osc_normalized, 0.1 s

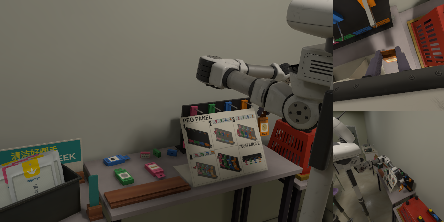R 605 -406 194, 42 -18 -89, -41 -91 -1, 31. Base. Camera -145 892 702, 68 -65 -34, -68 -73 4

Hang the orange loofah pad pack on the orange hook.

[0.080, -0.009, -0.012, -0.009, -0.013, 0.036, 0.49, 0.000, 0.000, 0.000]
